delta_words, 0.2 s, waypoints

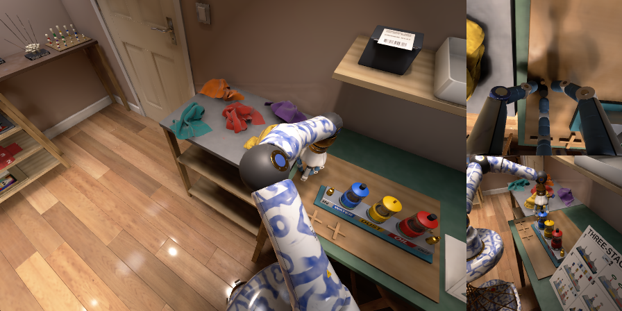R 284 655 441, 0 100 -1, 56 -1 -83, 27, tips 0 -21 146, 19 10 147, -19 10 146. Base. Camera 682, 0 78 63, 100 0 0

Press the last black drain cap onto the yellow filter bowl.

R up 1 close 16t500507500i493496500m508496500 B500500500
